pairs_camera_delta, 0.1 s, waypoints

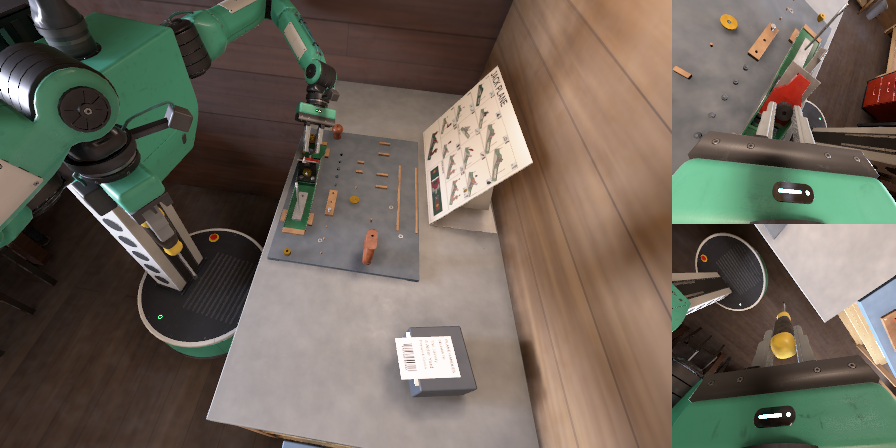R -263 1 457, -4 58 81, 78 53 -33, 28. L -74 -226 940, -14 98 15, -92 -7 -38, 24. Base. Camera 716, 4 -59 -81

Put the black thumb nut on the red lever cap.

R: position x=+0 y=+1 z=+0 rotation rx=+0.1 ry=+0.0 rz=+0.0 grip=-28 | L: position x=+0 y=+5 z=+2 grip=-24 | base forward=+0 left=+0 turn_left=+0.0
